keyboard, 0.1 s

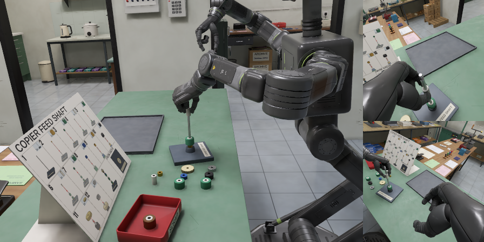R 104 203 1389, 14 91 -40, -95 0 -32, 26, tips 15 18 124, 15 75 125, 6 44 74, -10 40 66, -21 39 59. L 2 365 1070, 9 91 41, 98 0 -21, 3, tips 16 -34 124, 16 -59 125, 7 -45 63, -10 -42 56, -22 -41 51. Base. Camera 540, -2 35 94, 100 6 0

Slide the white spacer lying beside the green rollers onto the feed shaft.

L> f19 x2
